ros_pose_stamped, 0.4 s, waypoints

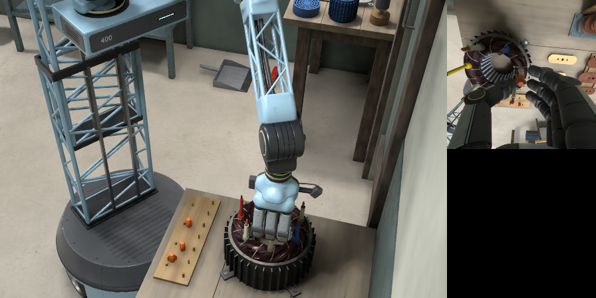R 849 -11 1041, 1 0 -100, 61 -79 0, 21, tips 0 -23 176, 30 21 178, 0 21 178, -30 21 178. Base. Camera 1484 -677 2140, -57 46 -68, 62 78 1
pose: {position: {x: 0.8487, y: -0.0107, z: 1.0409}, orientation: {x: 0.946, y: 0.323, z: 0.002, w: 0.002}}
gripper: {position: 0.0211}
thumb: {thumb_x: 0.0000, thumb_y: -0.0230, thumb_z: 0.1755}
index: {index_x: 0.0303, index_y: 0.0209, index_z: 0.1778}
middle: {middle_x: 0.0000, middle_y: 0.0214, middle_z: 0.1785}
ring: {ring_x: -0.0303, ring_y: 0.0205, ring_z: 0.1780}
base: {forward: 0.0000, left: 0.0000, turn_left: 0.000}

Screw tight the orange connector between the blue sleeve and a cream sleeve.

pose: {position: {x: 0.8484, y: -0.0111, z: 1.0323}, orientation: {x: 0.856, y: 0.517, z: 0.003, w: 0.002}}
gripper: {position: 0.0109}
thumb: {thumb_x: 0.0000, thumb_y: -0.0190, thumb_z: 0.1755}
index: {index_x: 0.0303, index_y: 0.0169, index_z: 0.1778}
middle: {middle_x: 0.0000, middle_y: 0.0152, middle_z: 0.1774}
ring: {ring_x: -0.0303, ring_y: 0.0155, ring_z: 0.1780}
base: {forward: 0.0001, left: 0.0000, turn_left: 0.000}
